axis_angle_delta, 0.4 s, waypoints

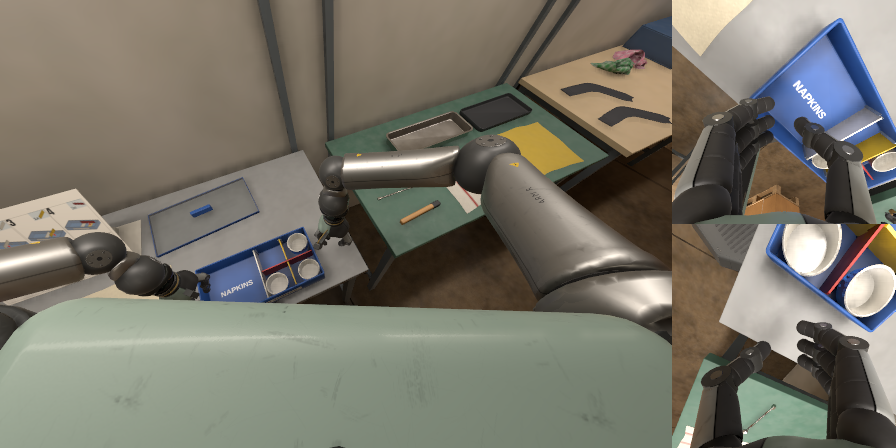R 434 19 127, 0 0 -100, 43 90 0, 30, tips 0 -25 145, 23 23 147, 0 23 147, -23 23 147. L 233 399 144, 1 1 -100, 95 -31 0, 22, tips 0 21 145, 23 -20 147, 0 -19 146, -23 -19 147. Base. Camera 119 5 824, 47 1 -88, 3 -100 0

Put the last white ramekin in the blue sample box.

right position: 0.0 0.0 0.0; thumb: 0.0 0.1 0.1; index: 0.0 0.0 0.0; middle: 0.0 0.0 0.0; ring: 0.0 0.0 0.0
left position: 0.0 -0.1 0.1; thumb: 0.0 0.0 0.0; index: 0.0 0.0 0.0; middle: 0.0 0.0 -0.1; ring: 0.0 0.0 0.0
base: 0.3 1.0 0.8
